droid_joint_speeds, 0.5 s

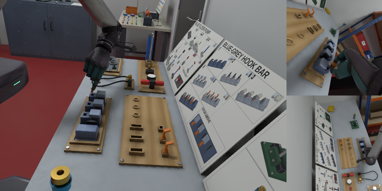R joints -51 46 5 91 -29 91 139, 342 239 72, -22 -28 -93, 26 -94 22, 1, tips 15 34 124, 16 57 125, 6 45 63, -10 42 56, -22 41 51. Torso joints 628. Camera 626 -427 424, -14 87 -47, 97 21 10

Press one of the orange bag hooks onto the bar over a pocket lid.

[-0.04, 0.06, -0.03, -0.01, -0.04, -0.04, 0.08, 1.00, 0.000, 0.000, 0.000, 0.000, 0.000, 0.000, 0.000, 0.000, 0.000, 0.000, 0.000, 0.000, 0.000, 0.000, 0.000, 0.000]
